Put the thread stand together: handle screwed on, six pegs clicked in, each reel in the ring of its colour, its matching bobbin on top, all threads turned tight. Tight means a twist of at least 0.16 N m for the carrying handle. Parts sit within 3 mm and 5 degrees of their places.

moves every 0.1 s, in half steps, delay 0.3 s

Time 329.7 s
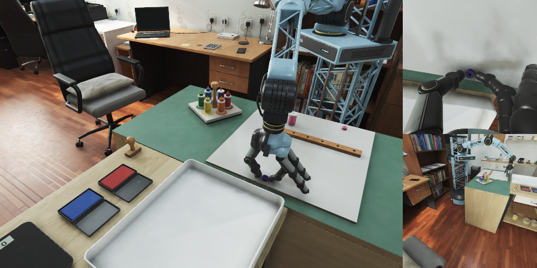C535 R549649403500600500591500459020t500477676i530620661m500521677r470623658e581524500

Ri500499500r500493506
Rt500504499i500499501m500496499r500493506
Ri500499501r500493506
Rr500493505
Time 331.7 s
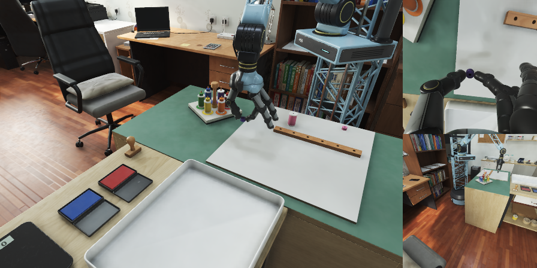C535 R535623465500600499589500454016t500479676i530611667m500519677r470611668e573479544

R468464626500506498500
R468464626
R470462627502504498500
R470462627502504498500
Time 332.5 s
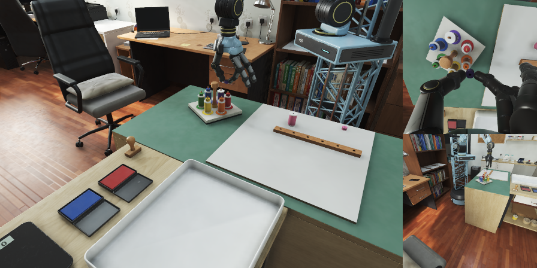C535 R521608519500600499586500449016t500479676i530611667m500519677r470611668e580460580

R492564533e465528500
R498554510e471524491
R500534502e482516489
R500514500e493508493
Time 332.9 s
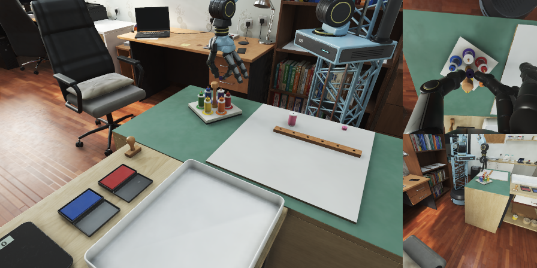C535 R518616534501600499585499448016t500479676i530611667m500519677r470611668e578461586

Re498502498
R500500500
hold
hold
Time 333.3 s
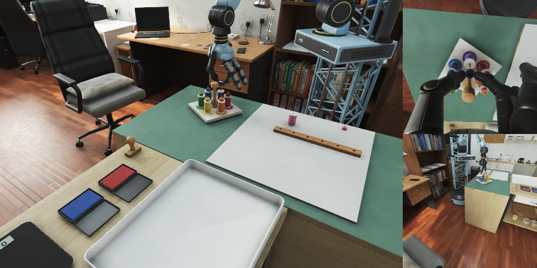C535 R517622534500600500585499448016t500479676i530611667m500519677r470611668e573465585

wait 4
R502500502502500500500
R503502505502500502500
R503504505502500502500
R505504507502500502500
R505506507504500503500
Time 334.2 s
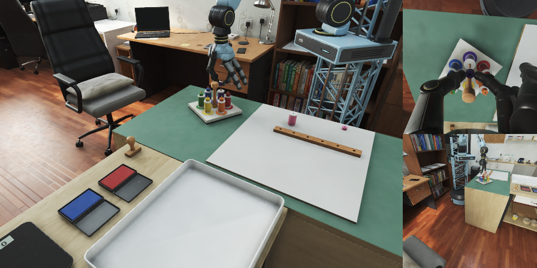C535 R518622535500600500585500448016t500479676i530611667m500519677r470611668e573464584

R505506505
R503508505
R501508504
R500508502
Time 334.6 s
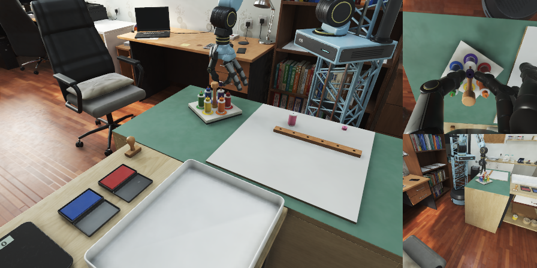C535 R519623536498600502585503448016t500479676i530611667m500519677r470611668e574464583

R500506498
R500506498
R500506500
R500504500
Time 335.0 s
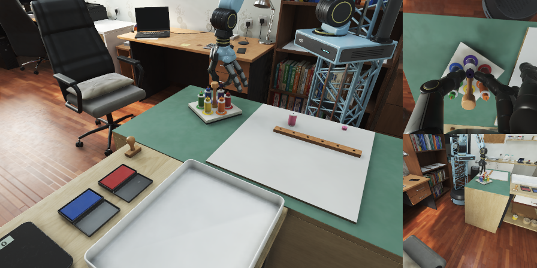C535 R519625537498600502585503448016t500479676i530611667m500519677r470611668e573465582

R500502500
hold
hold
R500510500
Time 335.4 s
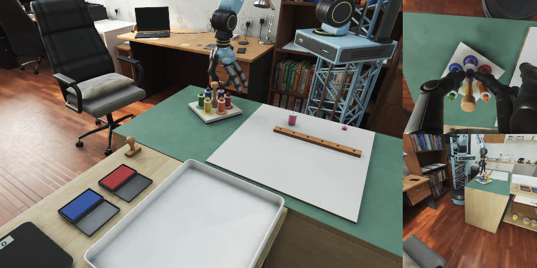C535 R519626536498600502585503448016t500479676i530611667m500519677r470611668e573465582

R500518500
R500520500
R500516502
hold
R500502500
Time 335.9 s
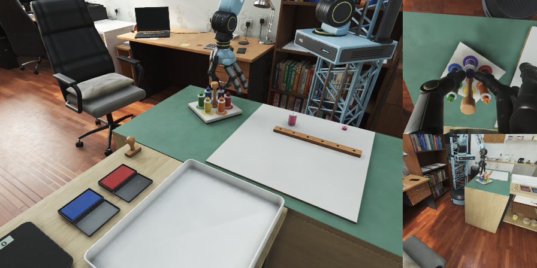C535 R519629536498600502585503448016t500479676i530611667m500519677r470611668e571467581

hold
hold
Rt500502499m500497499
Rt500501500m500499500
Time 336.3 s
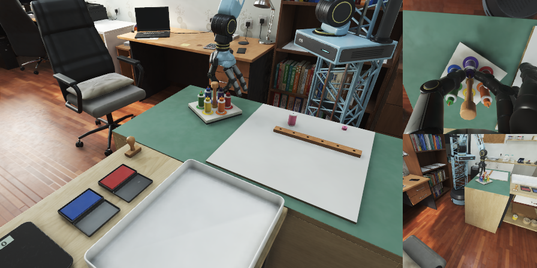C535 R519630537498600502585503448016t500479676i530611667m500519677r470611668e571467581

Rt500499500m500501500
hold
R500498500t500499500m500501500
R500496500t500498500m500501500
R500486500t500497500m500503500
R500474500t500492500i500504497m500507500r500504497
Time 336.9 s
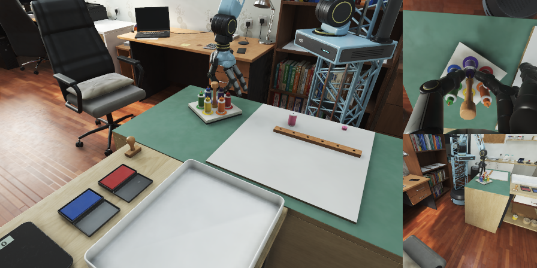C535 R519630536498600502585503448019t500478676i530611667m500520678r470611668e571467581

R502446498t500490500i500509494m500510500r500509494
R503420492t500488500i500510493m500512501r500511492
R507400481t500487500i500509493m500513501r500509493
R511396470498500498500t500487499m500513500r500505496
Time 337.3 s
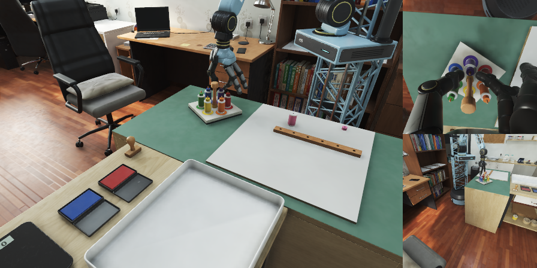C535 R519624536498600502585503448031t500472676i530615665m500526678r470615665e574464582

R515402458497500495500t500487500i500503497m500513500r500503497
R518414456t500488500i500502498m500512500
R515434458498500498500t500488500m500512500r500503497
R512452464t500487500m500512500
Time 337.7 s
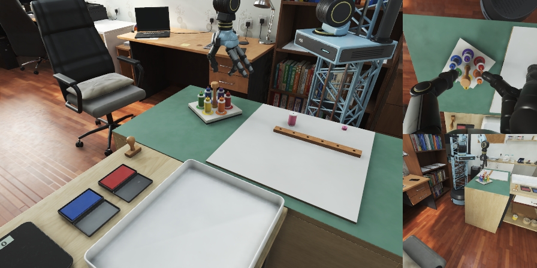C535 R521603530499600501585502448060t500458676i530623658m500541678r470623659e586455586

R508476475m500507500
R504494487t500494500
R503502492
hold
